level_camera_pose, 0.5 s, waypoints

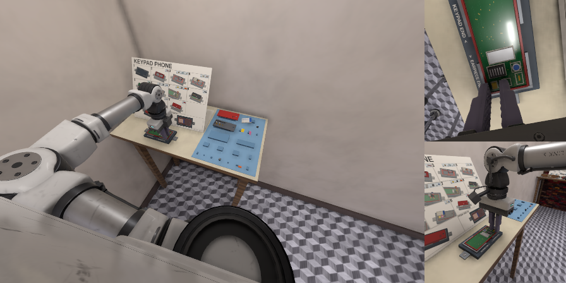R -221 500 460, 0 100 1, 35 -1 94, 13. Camera 531, 0 77 64, 100 0 0
R445625365500600501535499594013

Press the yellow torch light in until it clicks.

R444624365500600501535499594000
